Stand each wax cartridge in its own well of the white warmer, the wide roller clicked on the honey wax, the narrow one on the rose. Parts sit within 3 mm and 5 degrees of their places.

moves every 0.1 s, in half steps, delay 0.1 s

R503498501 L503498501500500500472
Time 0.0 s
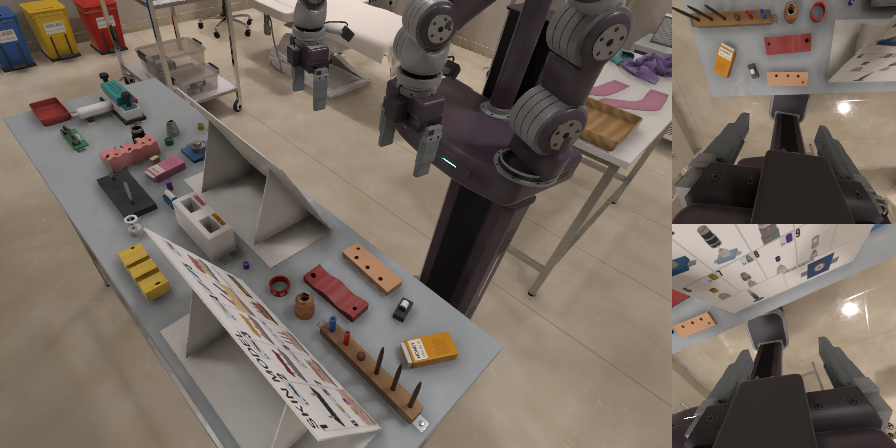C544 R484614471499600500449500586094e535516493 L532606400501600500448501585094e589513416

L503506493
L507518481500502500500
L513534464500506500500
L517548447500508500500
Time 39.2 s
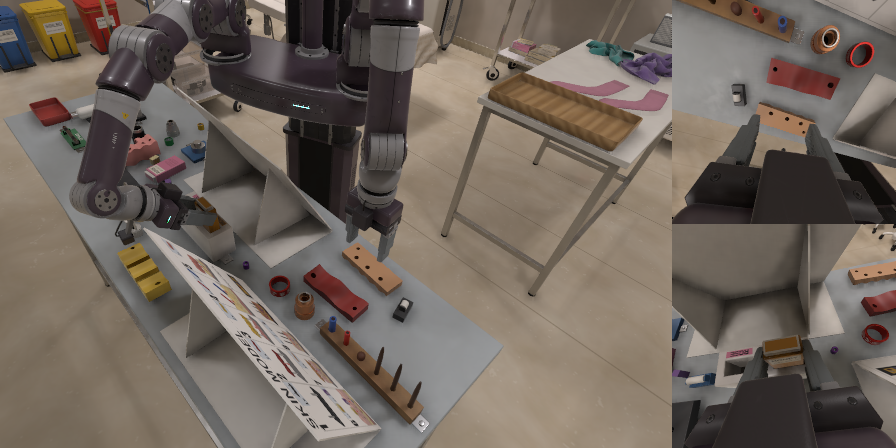C544 R432656413557561555569500428049e411579434 L520651387500600500422500563066e519530417

R499514503
R499508503
R499504503
hold
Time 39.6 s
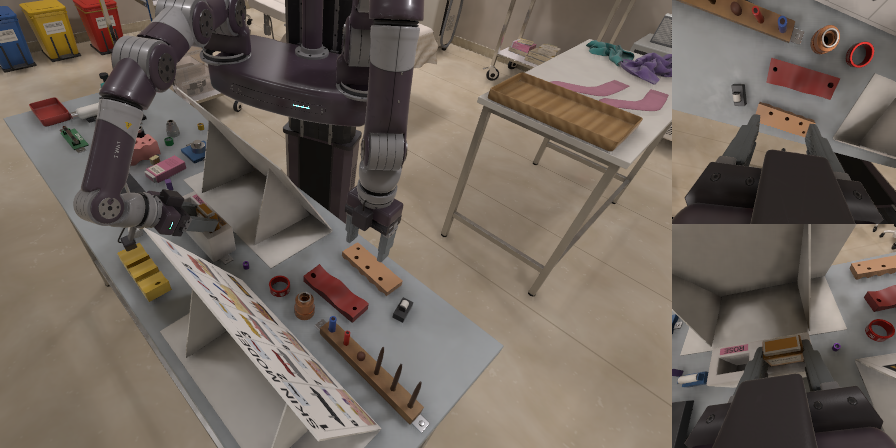C544 R432660412557561555569500427049e411582434 L520651387500600500422500563066e519530417

hold
hold
R499498503
hold
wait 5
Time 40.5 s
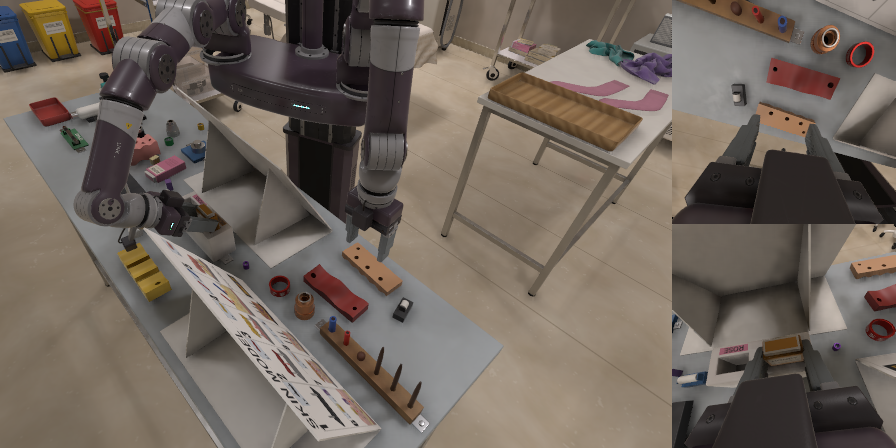C544 R432660412557561555569500427049e411583434 L520651387500600500422500563066e519530417

hold
R499498503500500500522
hold
hold
hold
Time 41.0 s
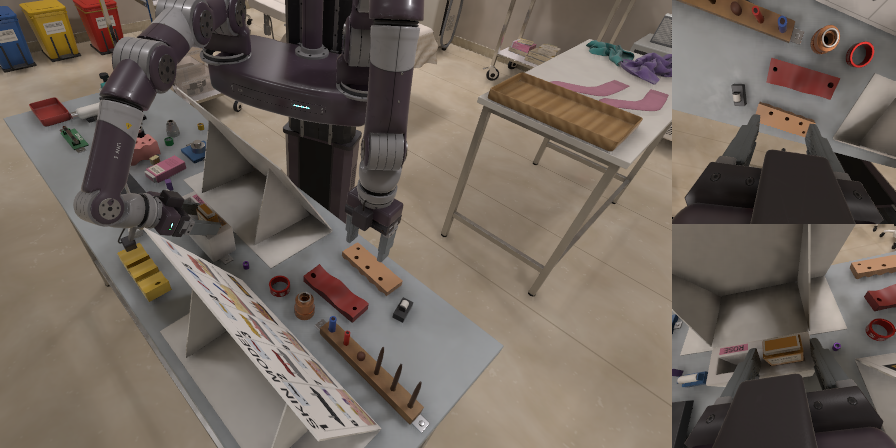C544 R432660412557561555569500427071e411583434 L520651387500600500422500563066e519530417

R498494501
R491482496498502501500
R486466492497506499500
R488452496491514494500
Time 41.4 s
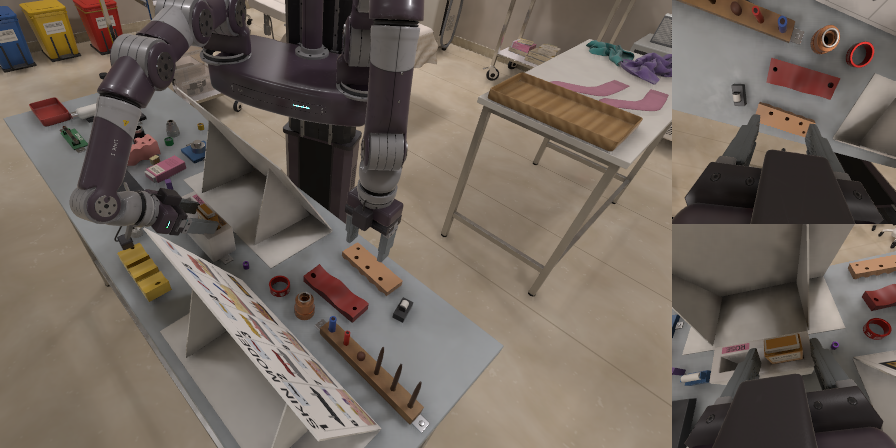C544 R430657411558562553568500427071e410582434 L520651387500600500422500563066e519530417

R490446499483526487500
R491454501476536484500
R488468500472544484500
R486478499470548485500
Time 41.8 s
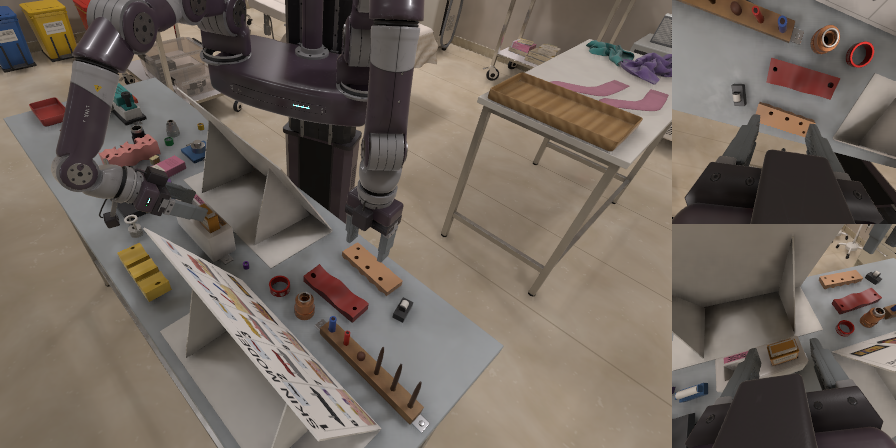C544 R429648410573561531550484415071e404566438 L520651388500600500422499563066e519530417

R483480499469550488495
R483482499469550491500
R481482500471552494500
R477482500473552498500
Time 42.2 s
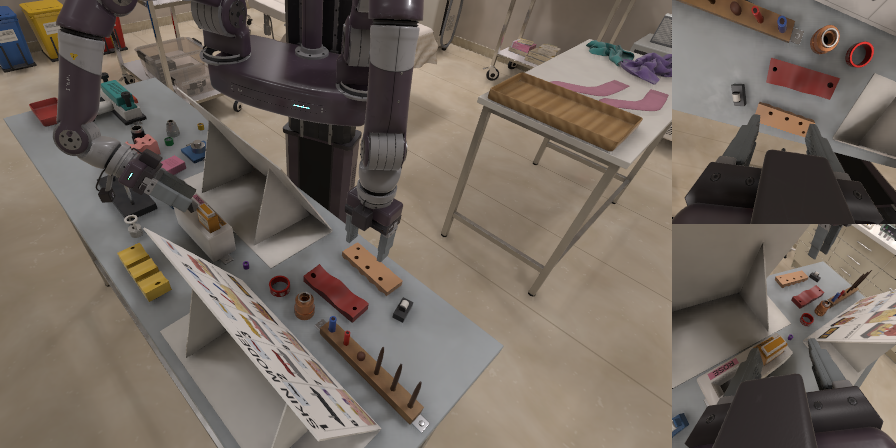C544 R425644410581557487514460410066e396554448 L520651388500600500422499563066e519530417

R475480501474552499500
R473482502476554503500
R472482503477556505500
R466482506481556507500
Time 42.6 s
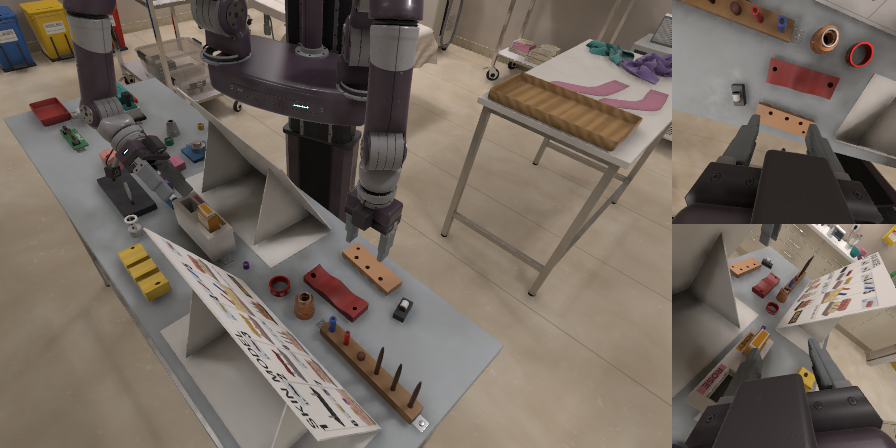C544 R420640409567551446479443420066e393546458 L520651388500600500422500563066e519530417

R463482508487556510500
R460482511494558513500
R456482515502558515500
R454482521511556514500
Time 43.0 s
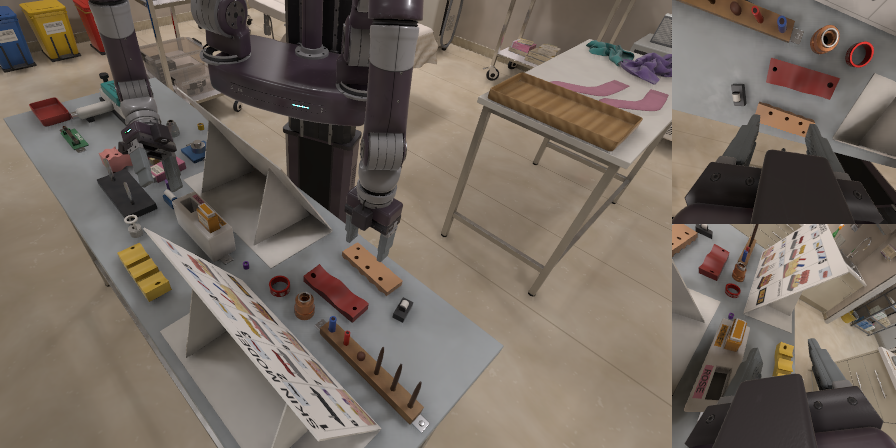C544 R411637411534550420454434440066e396541466 L520651388500600500422500563066e519530417

R453484526518554510500
R452490532527552507500
R452494536535548504500
R456498539539544499500
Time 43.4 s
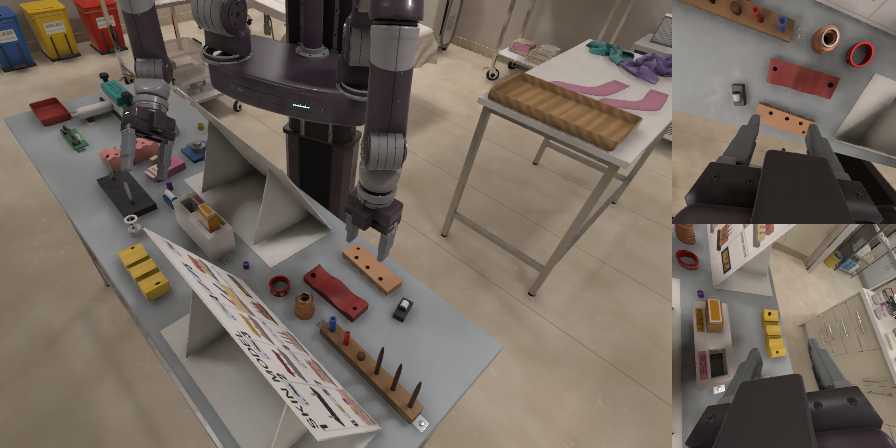C544 R401634418498564423437439451066e406531472 L520651388500600500422500563066e518530417

R458500539542542496500
R461504543543540490500
R464510548542540484500
R465516550540542481500
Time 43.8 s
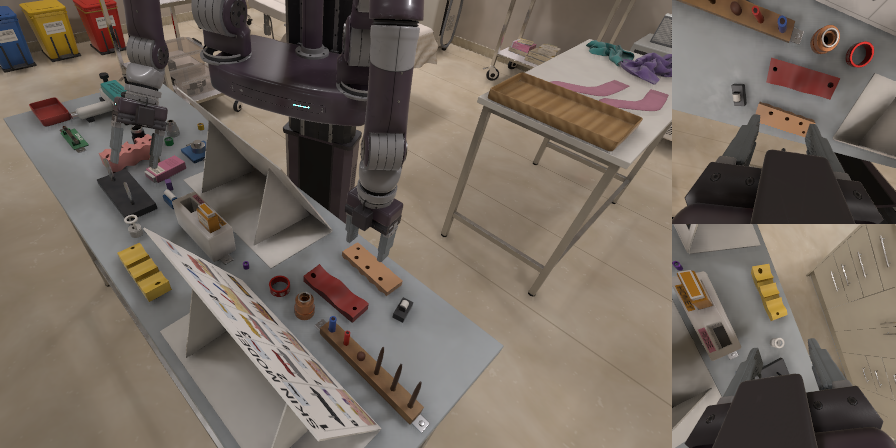C544 R392635427483585449420458457066e412522476 L520651387500600500422500563066e518530417

R469518549538542477500
R473520547532540476500e468498478 Le501500502
R473520547529538478500
R471526553529540478500
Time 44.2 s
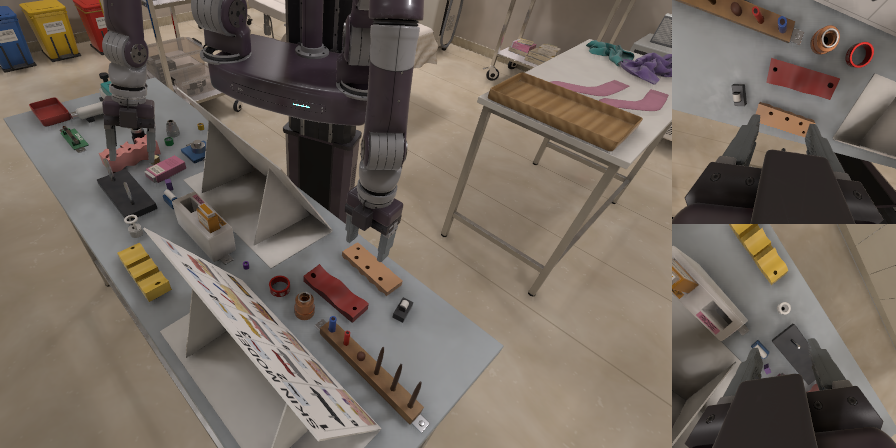C544 R386640437487597478405482475066e408520474 L520651387500600500422500563066e518530417

R474534561531544479500
R478542567534544479500
R483548571535544481500
R486554574537544484500
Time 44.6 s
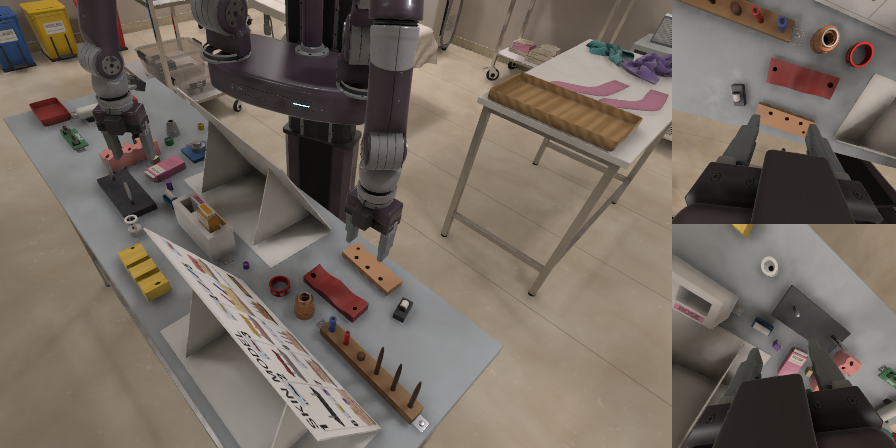C544 R381649451501600504400501505066e398525470 L520651388500600500422500563066e519530417

R487558576538546486500
R489560575538544489500
R488560573538542489500
R488554566536538490500
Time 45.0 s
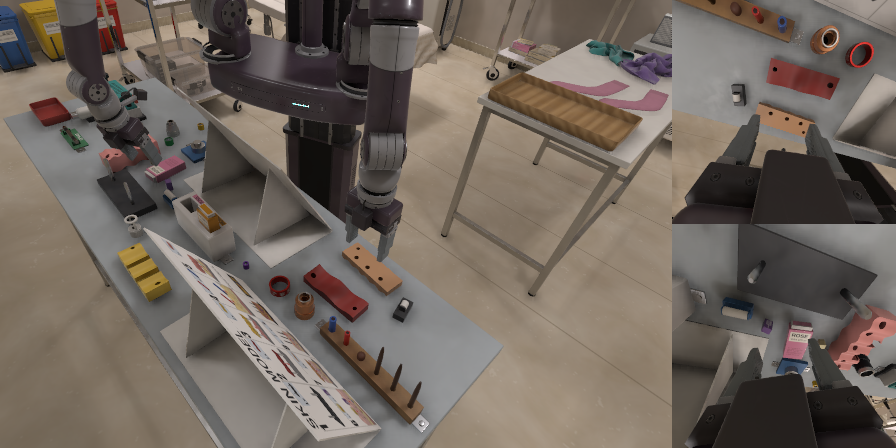C544 R379661467518594528408507538066e386539466 L520651387500600500422500563066e519530417

R488546557531534493500
R487536541524524497500
R488526526516516500500
R492516514510510501500
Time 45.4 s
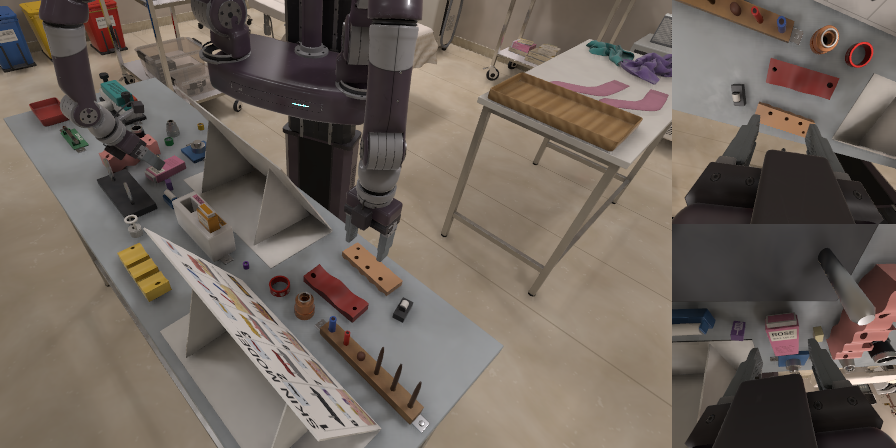C544 R377671477532586541419502559066e375554466 L519651388500600500422500563066e519530417

hold
R498500501
hold
hold
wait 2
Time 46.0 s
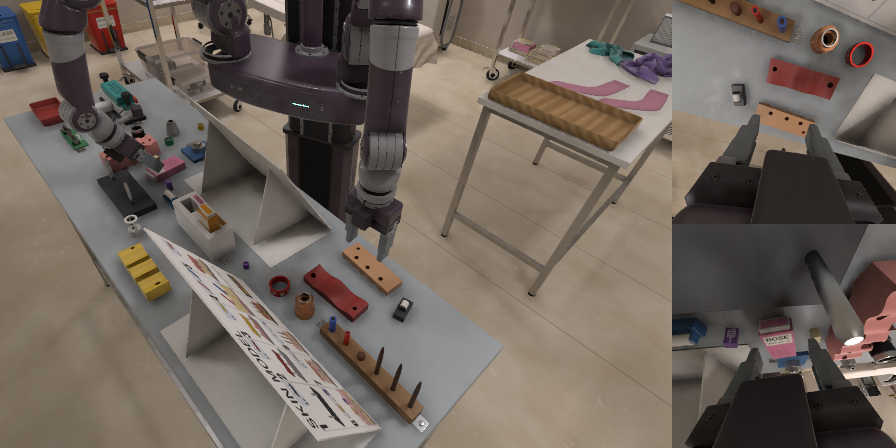C544 R376672478533584542421500561066e373557467 L519651388500600500422500563066e519530417

R503500501
hold
hold
R504504500
R509510499
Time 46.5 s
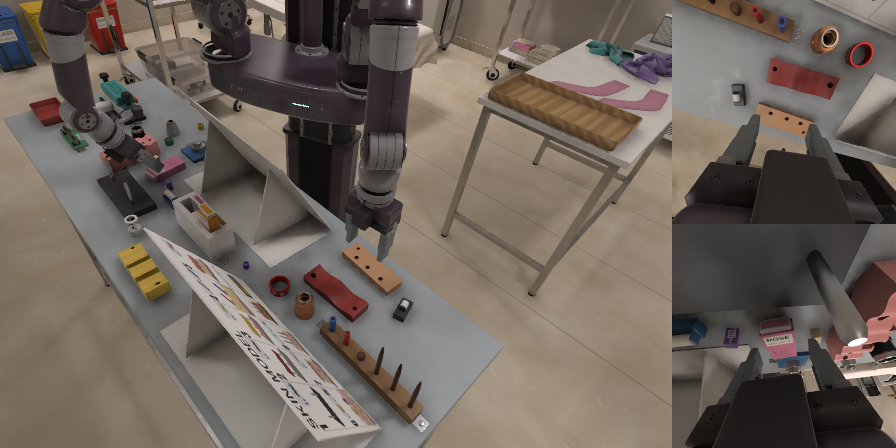C544 R376672478533585542421500561066e373557466 L519651388500600500422500563066e519530417

R509518499498502501500
R509526499
R505528501
R501524502
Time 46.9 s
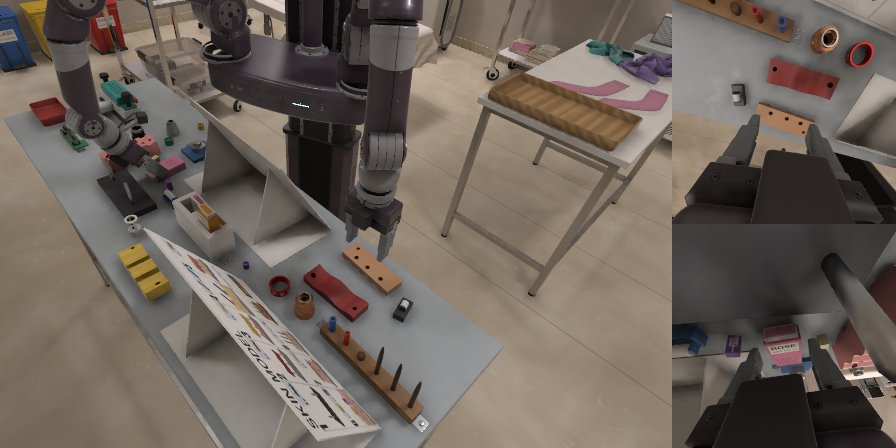C544 R378677478533585542422500562066e373561465 L520651388500600500422500563066e519530417

R501518502
R500512500
hold
R501500502
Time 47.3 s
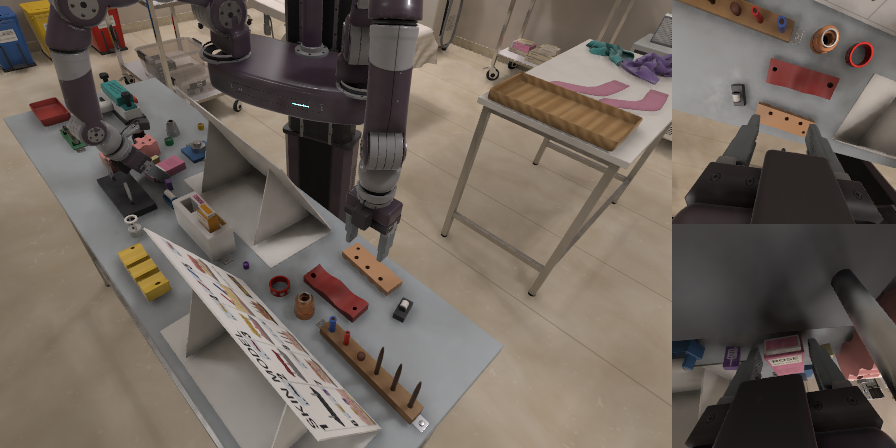C544 R378681477533585542422500562066e372565465 L519651388500600500422500563066e519530417

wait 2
R501498502500500500460
R501498502500500500460
R501498502500500500460
R501500502500500500490
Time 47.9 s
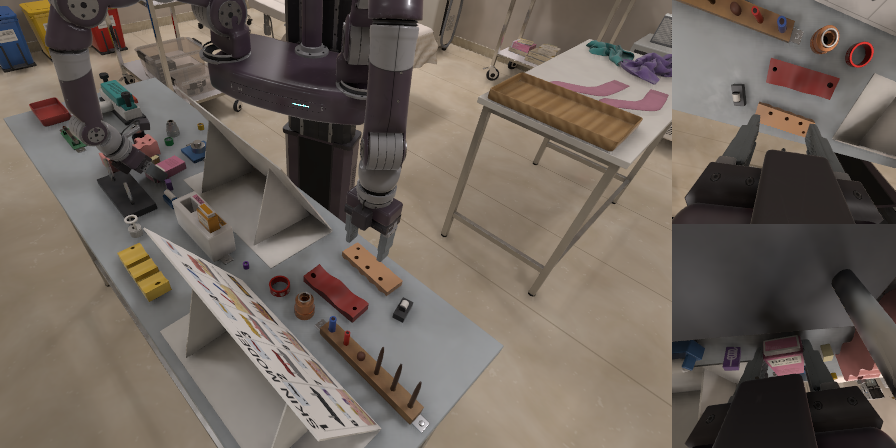C544 R378681477533585542422500562049e372565465 L519651388500600500422500563066e519530417

R498488501500500500490
R495470496500500500490
R490444492
R484416486498498501500
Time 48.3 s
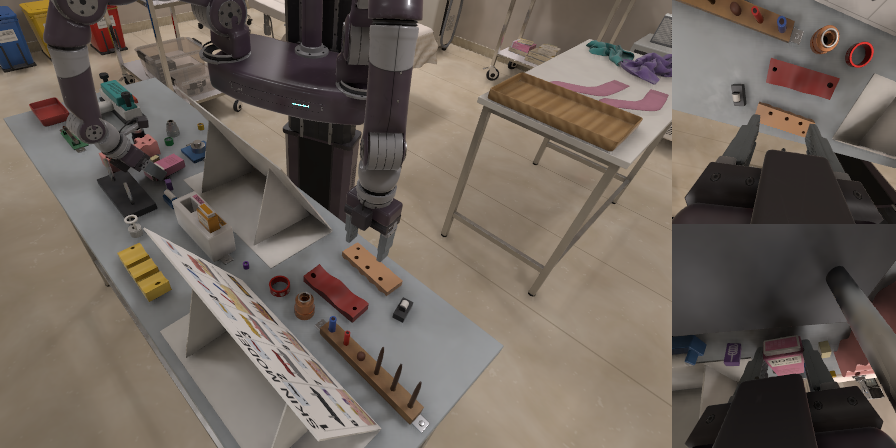C544 R377678477533585541422500562049e373563465 L519651388500600500422500563066e519530417

R484396477491494501500
R486390466480484503500
R488400458471474506500
R496418455464466510500
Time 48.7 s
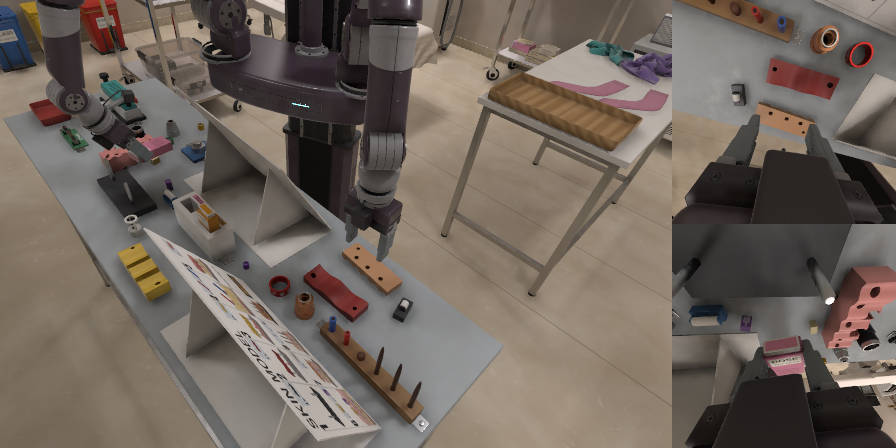C544 R373658472528589536418503557049e379543469 L519651388500600500422500563066e519530417

R501436455460462515500
R502450457462460518500
R501458460463458520500
R501462460466458521500
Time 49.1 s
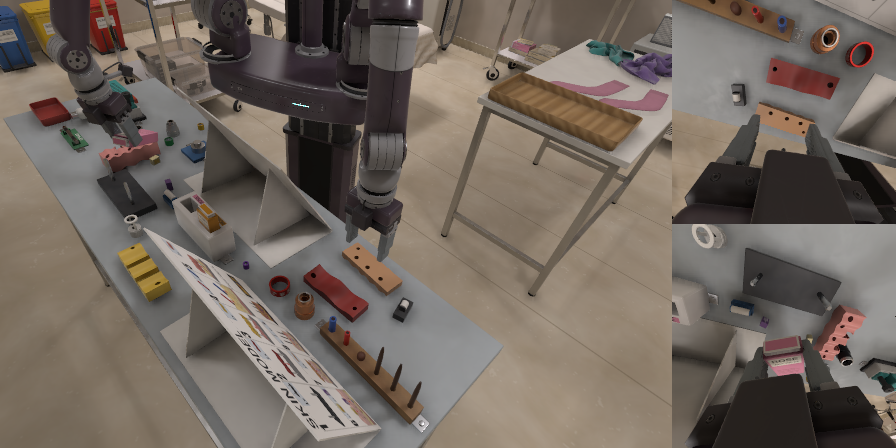C544 R373644462510598515405505531049e391526475 L520651388500600500422500563066e518530417

R504464460468458524500
R506466464469458526500
R507470465472460527500
R508474467474464527500
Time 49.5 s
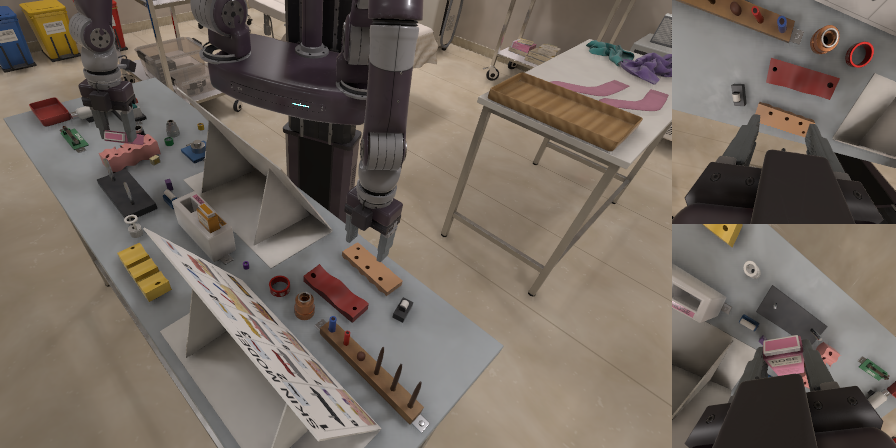C544 R374636452491599491400491499049e401517482 L520651388500600500422500563066e518530417

R507476470478466525500
R507480477481474519500
R508484483484480512500
R505490490487486506500
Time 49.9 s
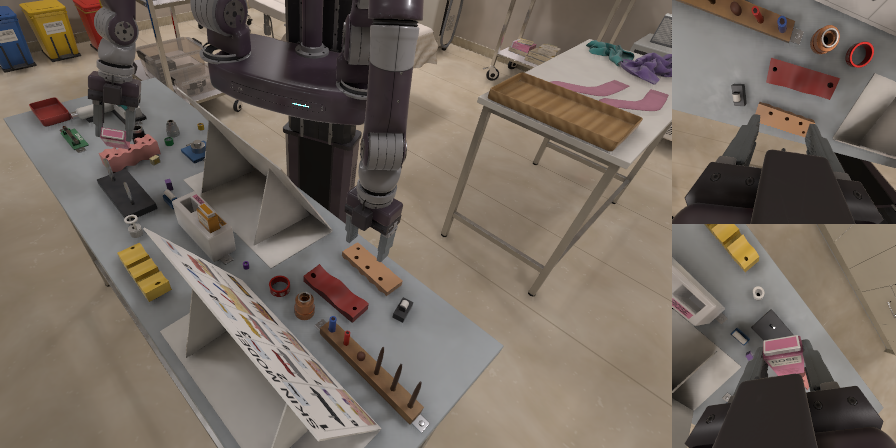C544 R375631446477593472407470478049e409516487 L520651387500600500422500563066e518530417

R503496493492492502500
Re555546563
Re555546563
Re555546563
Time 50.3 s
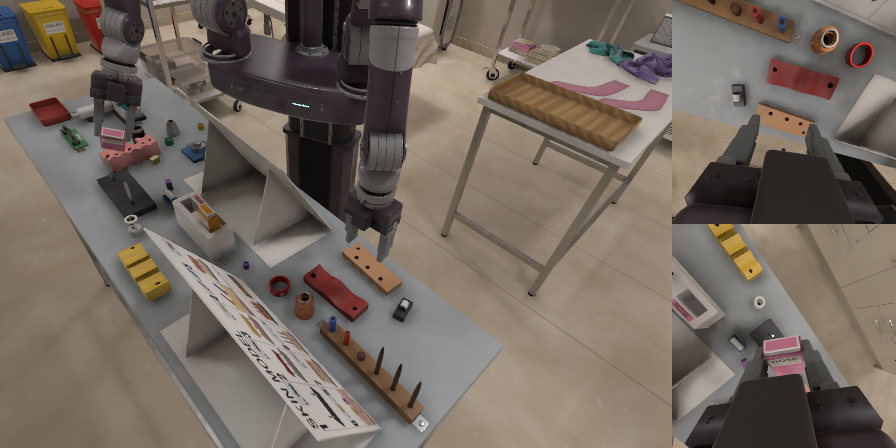C544 R376630444476590464410466474049e408515486 L519651387500600500422500563066e518530417

Re555546563
Re555546563
Re555546563
Re555546563
R498498504
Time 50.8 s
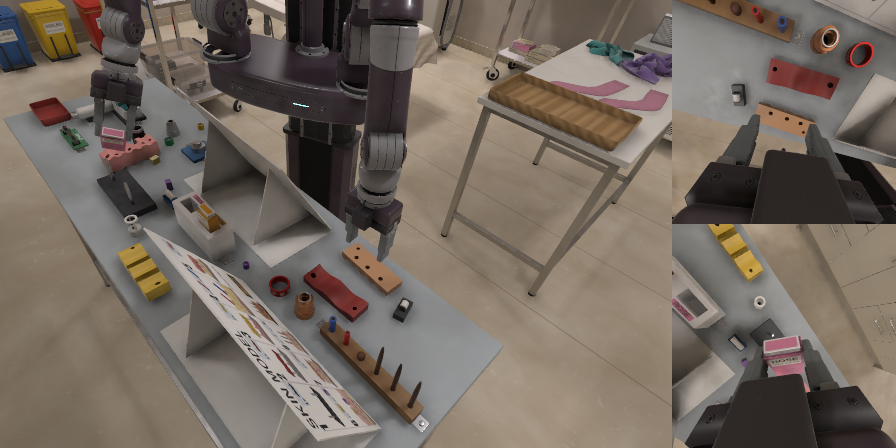C544 R376630444476590464410466474049e408515486 L520651387500600500422500563066e518530417

Re553546564
Re555546563
Re556546564
Re556546564
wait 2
R506498499496494505500
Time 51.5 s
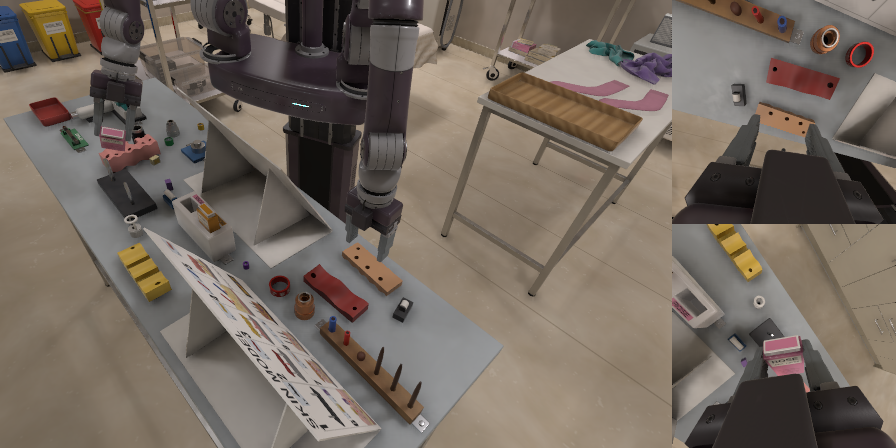C544 R376630444476590464410466474049e408514486 L520651388500600500422500563066e518530417

R510496494489488509500
R517496485478480511500
R524496478471470513500
R533496473465464512500
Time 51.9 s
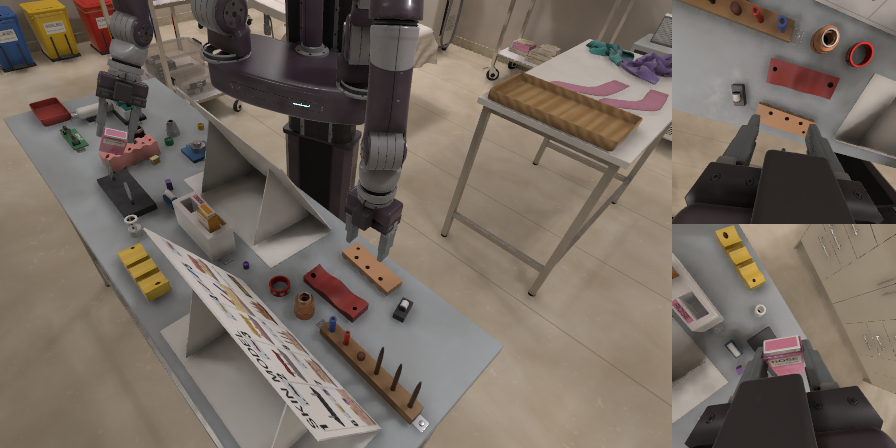C544 R378630441475584452416456468049e408516487 L520651388500600500422500563066e518530417

R539494472461460510500
R544496468463456504500
R548500468465452500500
R549502473471450494500
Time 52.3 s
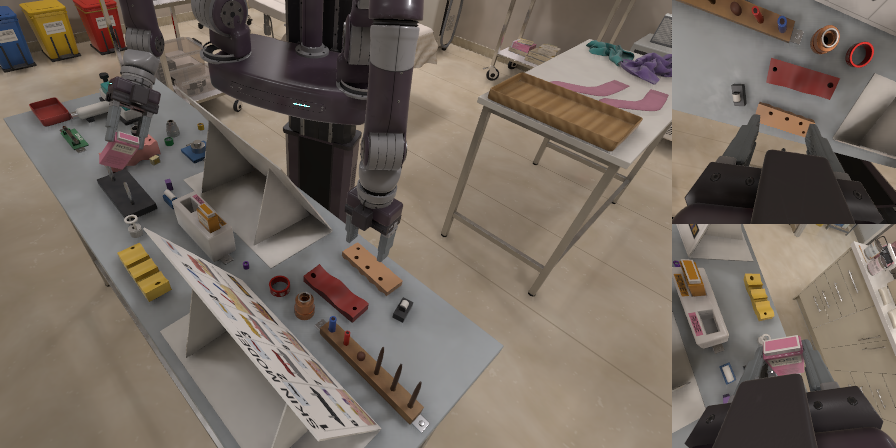C544 R387629434489566426430442458049e402522486 L520651387500600500422500563066e518530417

R549502477478448490500
R549504480484444486500
R544506485492444484500
R540506489500444484500
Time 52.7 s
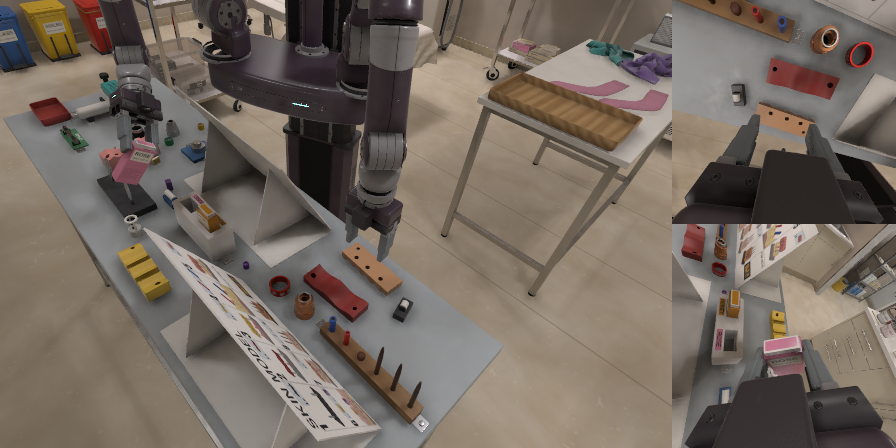C544 R397631429525555420446440442049e391530482 L520651388500600500422500563066e518530417

R538508493506444487500
R536508497509444488500
R532508499512444488500
R531508500516446488500
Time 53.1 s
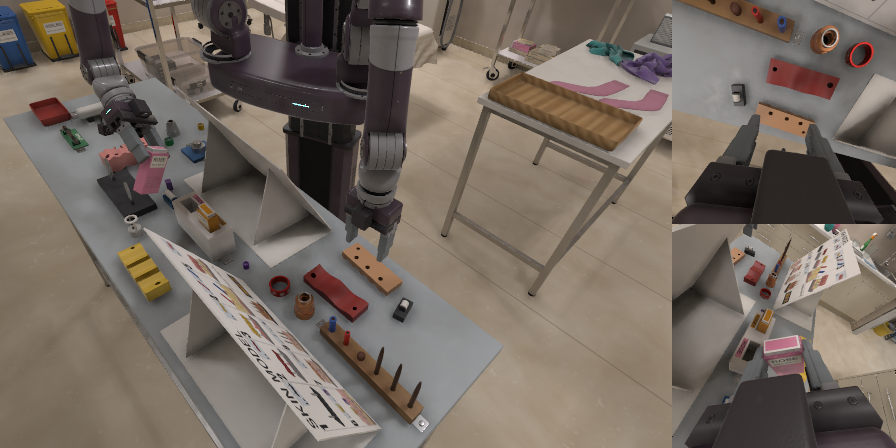C544 R405632427561553441469448421049e385535475 L519651388500600500422500563066e518530417

R526508501518446491500
R524508502519446493500
R523510503520448495500
R519510505522450498500
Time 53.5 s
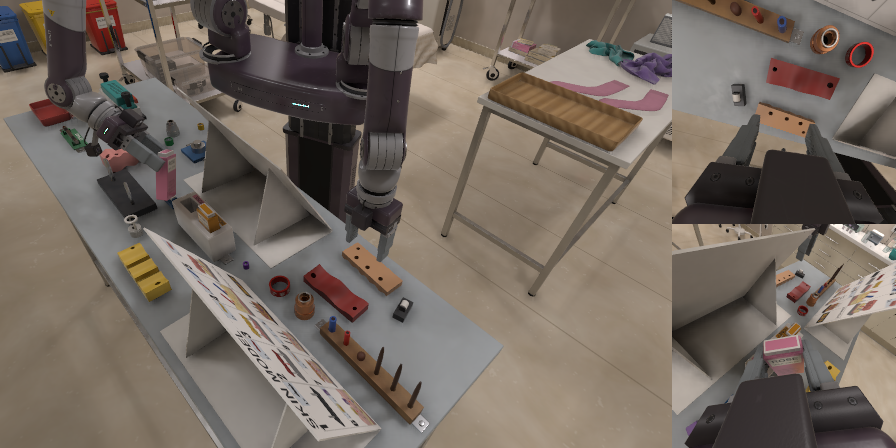C544 R411635427581555479502462408049e385540465 L519651388500600500422500563066e518530417

R518510506523450500500
R518510506524450502500
R515510505525450503500
R512510504525454506500
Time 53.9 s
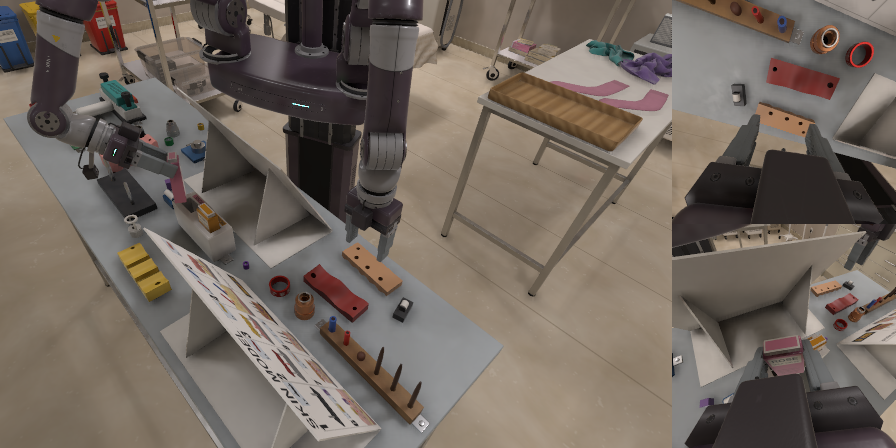C544 R414637428581555521538480410049e389549453 L520651388500600500422500563066e519530417

R510512505521460508500
R509512504518468506500
R508510502515474505500
R507510503510480505500
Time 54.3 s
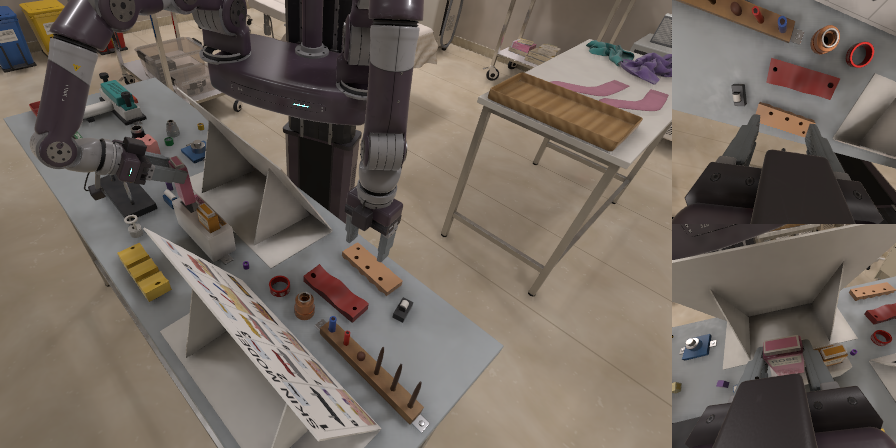C544 R416640428567553551562496422049e396559443 L520651387500600500422500563066e519530417

R505510501505486504500
R504506502
hold
hold
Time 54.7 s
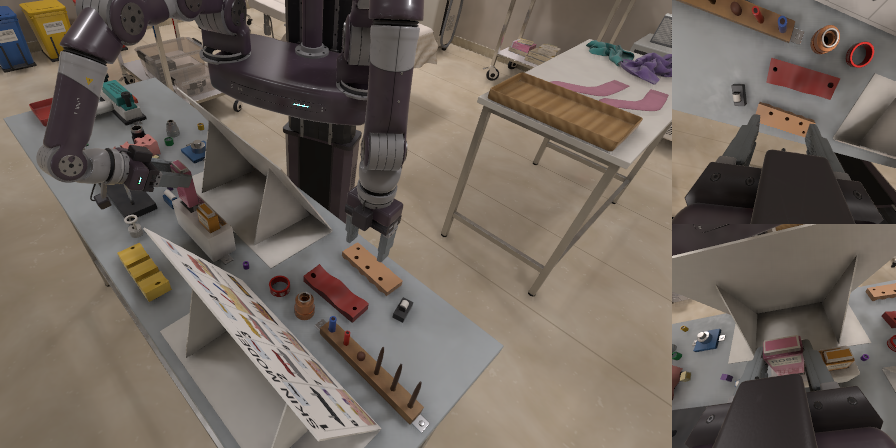C544 R417642428561553558569500427049e400563440 L520651387500600500422500563066e519530417

R499498503500500500500
hold
R501502502
R501506502
R501510502502498499500
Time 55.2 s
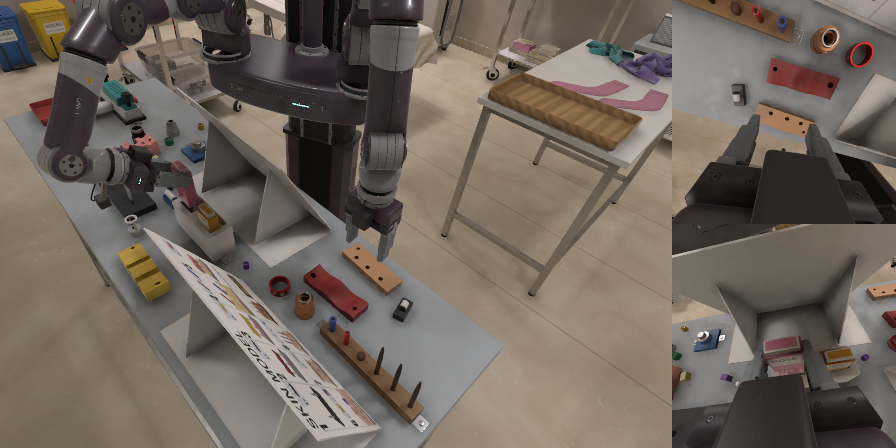C544 R417642428561553558569500427049e400563440 L520651387500600500422500563066e519530417

R499514503
R499514503500500500500
R499512503
R499510503
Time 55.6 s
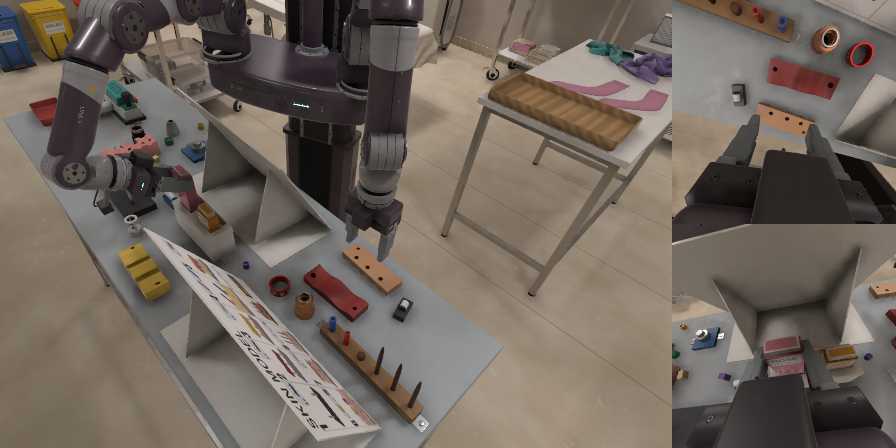C544 R417645428561552559569501428049e400567439 L520651387500600500422500563066e519530417

R499506503
R501502502
hold
hold
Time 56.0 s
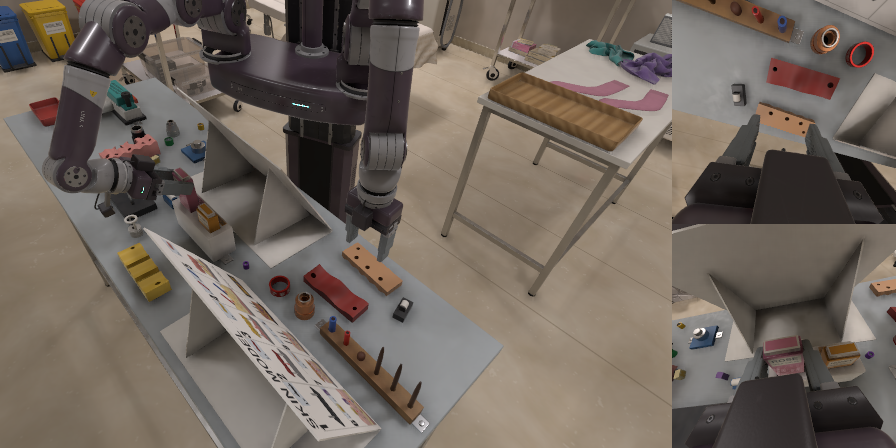C544 R417647428561553559569501428049e400568439 L520651387500600500422500563066e519530417

hold
R499504503
R499512503
R499522503
R499530503
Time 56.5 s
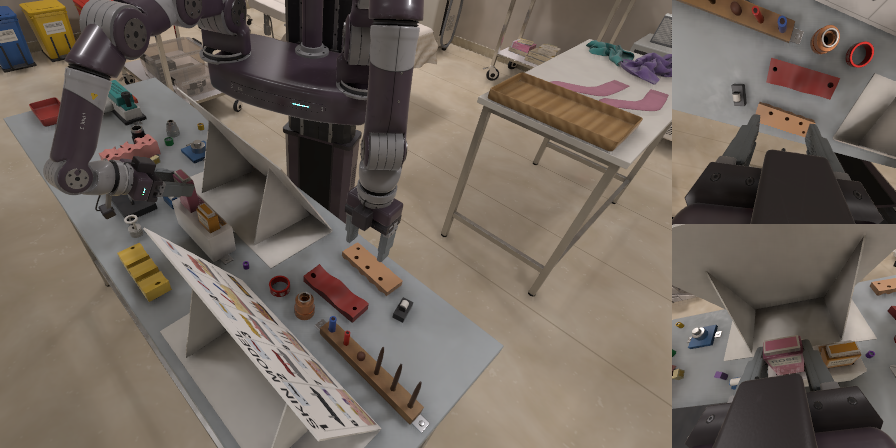C544 R417649428561553559569501428049e400570439 L520651388500600500422500563066e519530417

R499532503
R499532503
R499528503
R499520503
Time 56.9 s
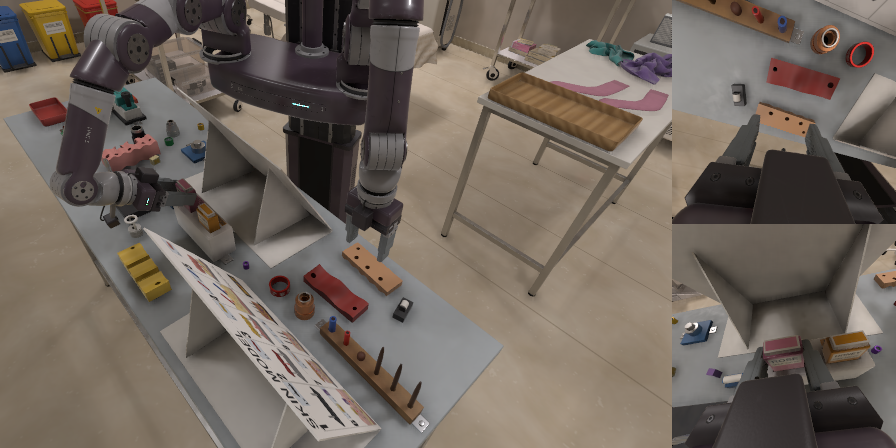C544 R417656428561552559569501428049e400576438 L520651387500600500422500563066e519530417

R501514502
R501510502
hold
hold
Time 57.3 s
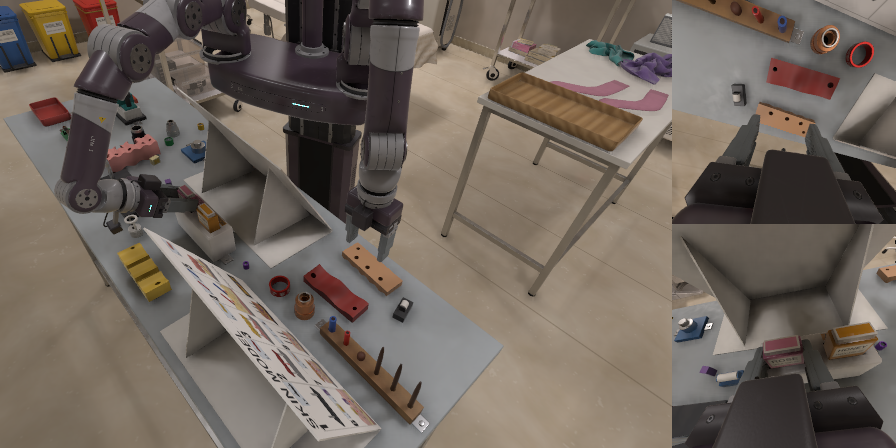C544 R417660428561552559569501428049e400580438 L520651388500600500422500563066e519530417

hold
R499498503
hold
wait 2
R499498503500500500522
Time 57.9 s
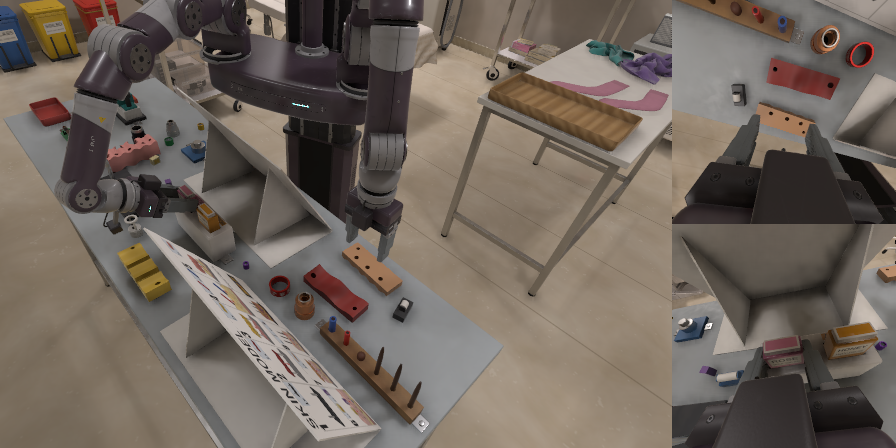C544 R417660428561552559569501428049e400580438 L520651387500600500422500563066e519530417

hold
hold
hold
hold
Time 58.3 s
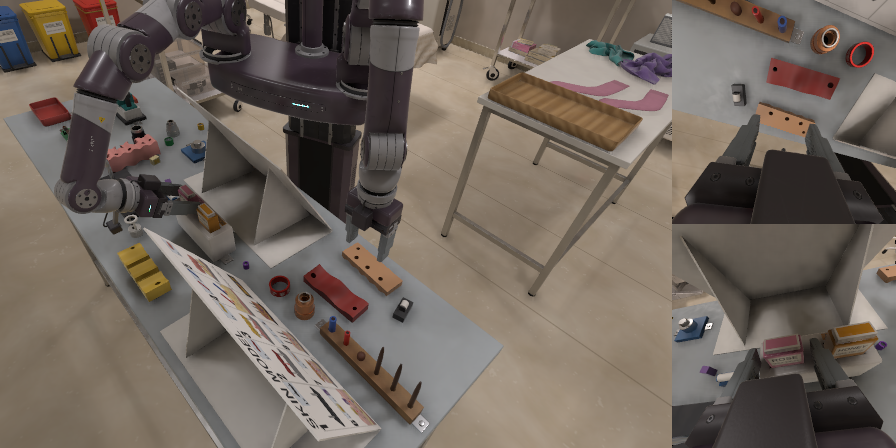C544 R417659428561552559569501428071e399580438 L520651387500600500422500563066e519530417

R495488496
R486472488500504500500
R475448478497508499500
R469426472495512496500
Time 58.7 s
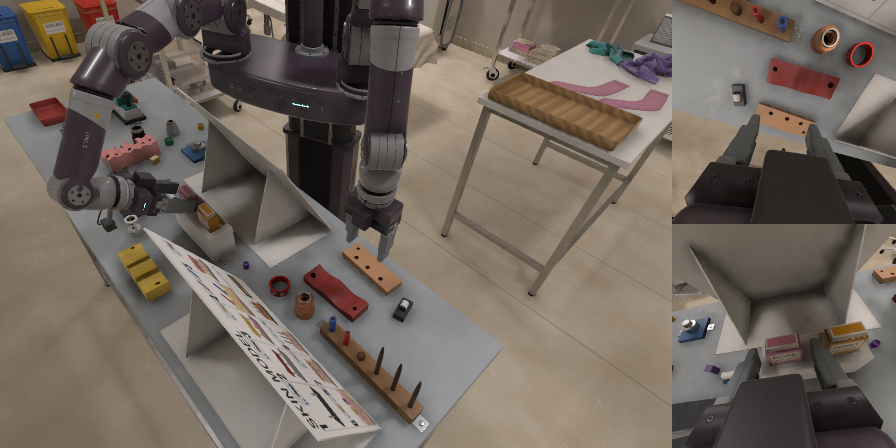C544 R415655426562553558568501426071e399579438 L520651387500600500422500563066e519530417

R476432480488524491500
R487450489477538486500
R493468497472546484500
R495480499470550485470
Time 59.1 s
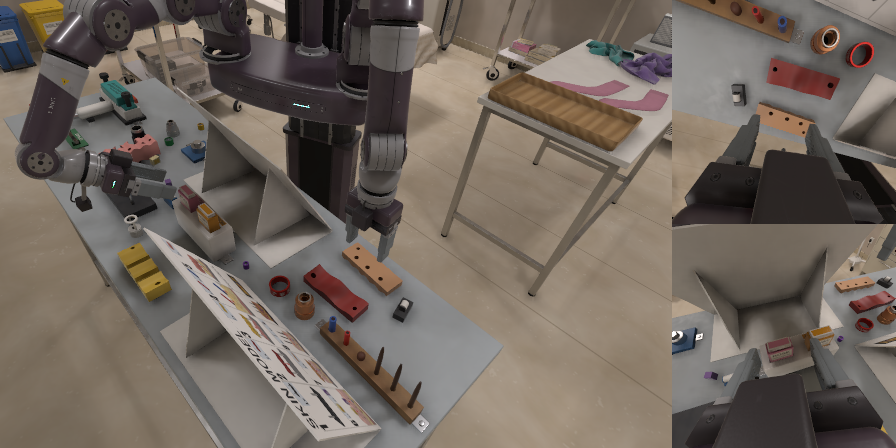C544 R411643421576553536550486415071e392567443 L520651387500600500422499563066e519530417

R494486501470550490500
R495490503471552494500
R493492504473552498500
R491492505475552501500
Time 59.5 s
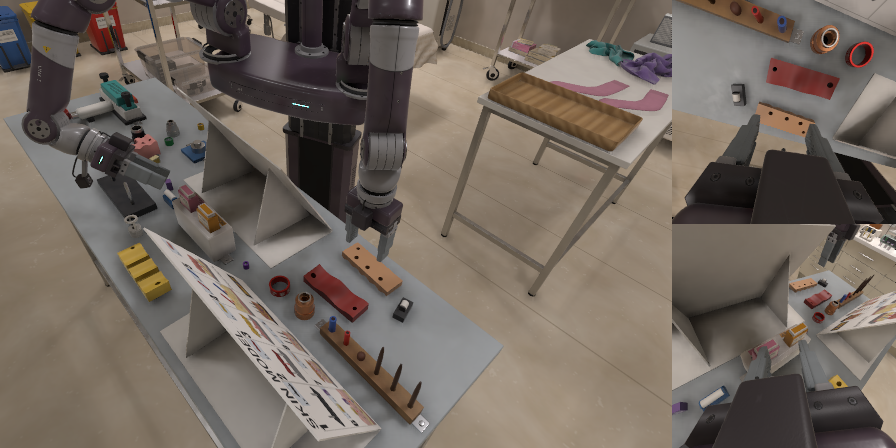C544 R410641421586551493514464408041e384555454 L520651388500600500422500563066e519530417

R490494506478554506500
R487494510479554508500
R486494511481552511500
R484496512486554516500
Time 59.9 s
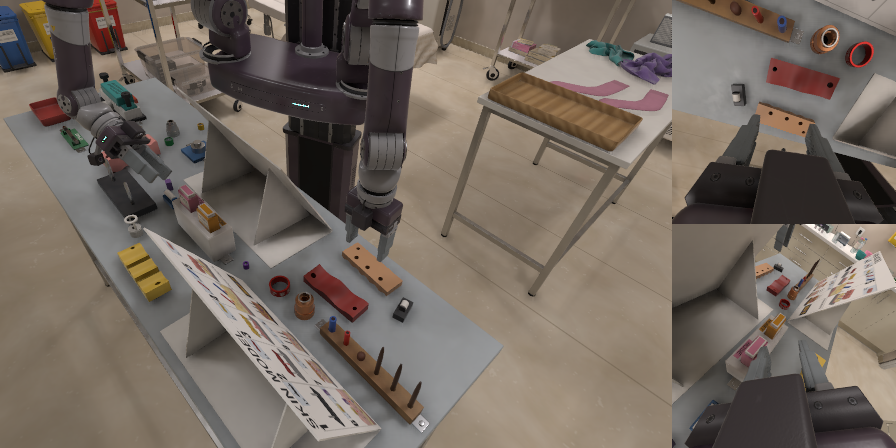C544 R407639422572550452480448417041e381546465 L520651388500600500422500563066e519530417

R483498515493554519500
R481500519496554521500
R478502525505552523500
R477506531517548525500
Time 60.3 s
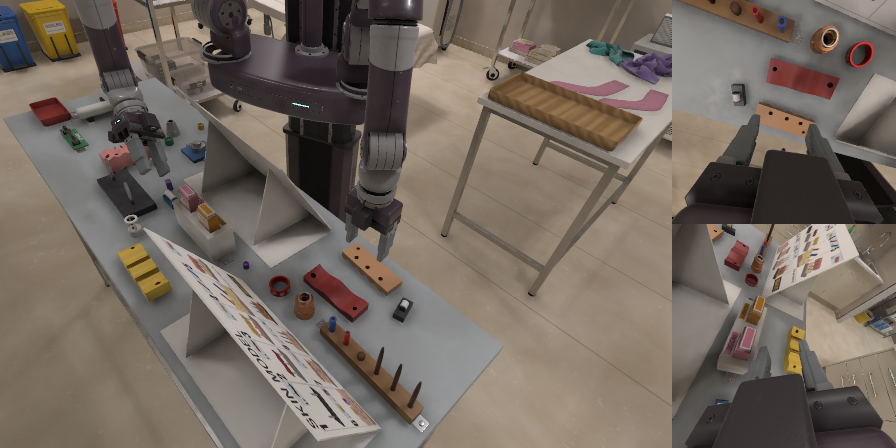C544 R403640426540555426458440432041e385540473 L520651388500600500422500563066e518530417

R477510535529542524500
R478516541538536524500
R479522543545530520500
R482530544551524514500
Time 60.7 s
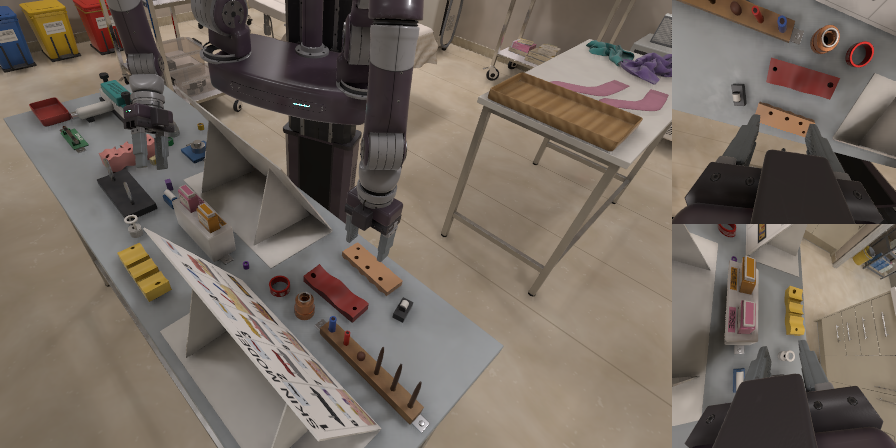C544 R398643434507575434448446434041e396532477 L520651388500600500422500563066e518530417

R485540544556520508500
R485550544559518504500
R487558541556518499500
R491566538552520494500
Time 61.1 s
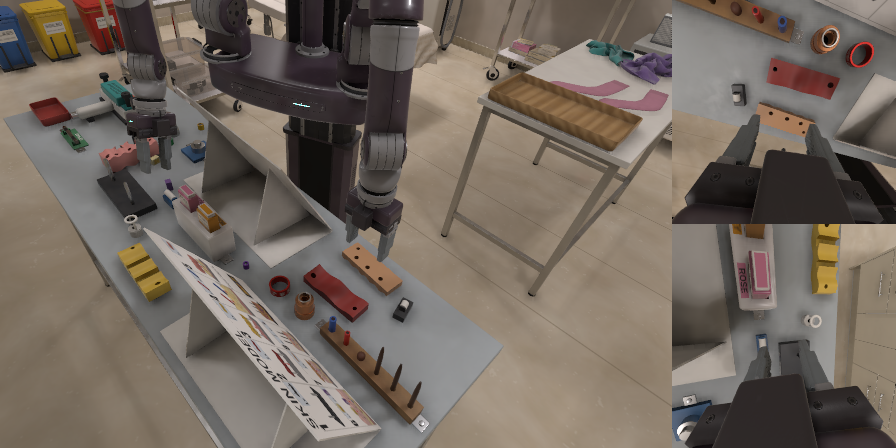C544 R395653444496595469439473425041e403529473 L520651387500600500422500563066e518530417

R494572532544518492500
R495572522533514492500
R496560512518510496500
R498542504509506499500
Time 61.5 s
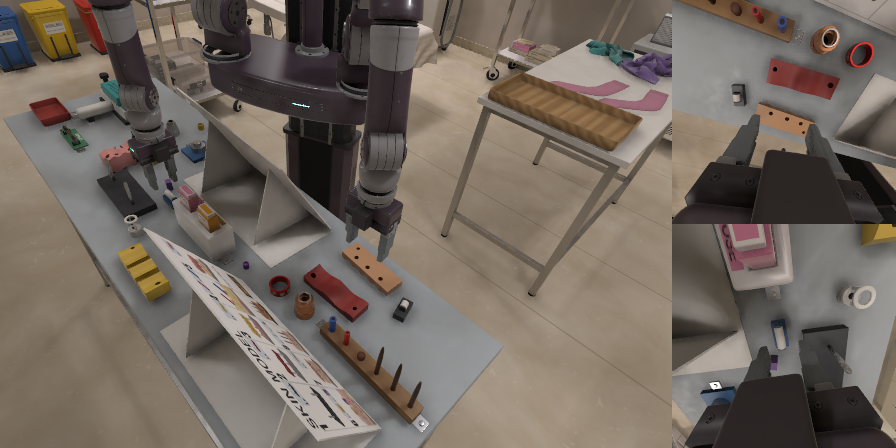C544 R394669450500600498430499429041e399540460 L520651387500600500422500563066e518530417

R499520503
hold
R500498500
hold
